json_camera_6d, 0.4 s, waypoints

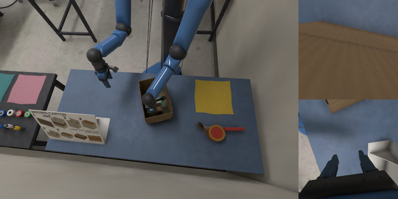R -259 -115 935, 9 48 87, -2 88 -48, 60. L 38 69 1061, 18 31 93, -20 -92 35, 49. Base. Camera 1067, -6 -34 -94
{"right": {"position": [-0.259, -0.115, 0.935], "rotation": [0.996, -0.024, -0.090, -0.023, 0.875, -0.483], "gripper": 0.060}, "left": {"position": [0.038, 0.069, 1.061], "rotation": [-0.963, 0.247, 0.106, -0.197, -0.916, 0.348], "gripper": 0.049}, "base": [0.000, 0.000, 0.000]}

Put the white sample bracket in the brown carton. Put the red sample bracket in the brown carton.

{"right": {"position": [-0.259, -0.115, 0.935], "rotation": [0.996, -0.024, -0.091, -0.023, 0.875, -0.483], "gripper": 0.060}, "left": {"position": [0.038, 0.069, 1.063], "rotation": [-0.963, 0.247, 0.108, -0.197, -0.917, 0.346], "gripper": 0.045}, "base": [0.000, 0.000, 0.000]}
